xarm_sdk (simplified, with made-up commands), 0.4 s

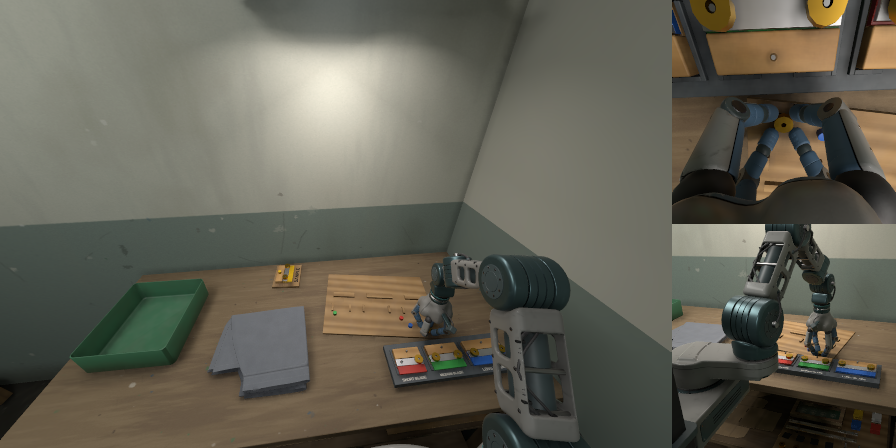R 481 -237 26, 0 0 -100, 74 68 0, 26, tips 0 -23 157, 23 0 158, 0 22 158, -23 0 158. Base. Camera 29 152 769, 85 -10 -52, -12 -99 0
arm.set_servo_cartesian([481.4, -236.6, 26.3, 179.8, 0.1, 132.5])
arm.set_gripper_position(140)
arm.move_thumb(0.0, -22.9, 157.4)
arm.move_index(22.9, 0.0, 157.8)
arm.move_middle(0.0, 22.5, 158.0)
arm.move_ring(-23.5, 0.0, 157.7)
base.move(0.0, 0.0, 0.0)

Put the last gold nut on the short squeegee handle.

arm.set_servo_cartesian([481.3, -236.7, 38.0, 179.8, 0.1, 132.5])
arm.set_gripper_position(28)
arm.move_thumb(0.0, -20.1, 157.2)
arm.move_index(19.8, 0.0, 157.6)
arm.move_middle(0.0, 19.4, 157.7)
arm.move_ring(-19.8, 0.0, 157.4)
